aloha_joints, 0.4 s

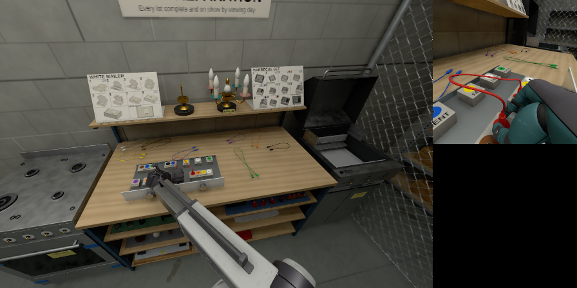R joints -32 78 190 -55 -75 138, 750 237 52, 57 0 -82, 13 -99 10, 0, tips 20 39 120, 15 68 123, 7 33 70, -8 29 65, -17 30 57. Torso joints 692. Base. Camera 38 152 825, 77 -18 -61, -23 -97 0
[-0.550, 1.368, 0.190, -0.953, -1.307, 2.406, 0.00, 0.020, 0.039, 0.120, 0.015, 0.068, 0.123, 0.007, 0.033, 0.070, -0.008, 0.029, 0.065, -0.017, 0.030, 0.057, 0.692, 0.000, 0.000, 0.000]

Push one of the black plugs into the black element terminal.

[-0.554, 1.377, 0.185, -0.951, -1.315, 2.401, 0.09, 0.015, 0.029, 0.122, 0.015, 0.068, 0.123, 0.006, 0.037, 0.087, -0.009, 0.031, 0.078, -0.018, 0.032, 0.071, 0.692, 0.000, 0.000, 0.000]
